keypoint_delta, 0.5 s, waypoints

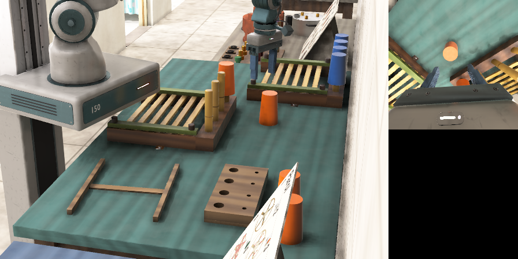R 204 605 1837, -1 100 0, -71 -1 -70, 70. Base. Camera 1542, 0 40 92, 100 0 0

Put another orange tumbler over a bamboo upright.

R522539486505500497498501505 B500500500
